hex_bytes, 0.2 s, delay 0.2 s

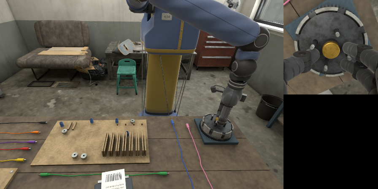R 384 481 505, 0 100 -1, 54 0 84, 36, tips 0 -30 176, 15 29 178, -15 28 178. Base. Camera 579, 1 57 82, 100 -1 0

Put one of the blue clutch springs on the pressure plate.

80D7FE74A800800800C30800800800800800800800800800800800800
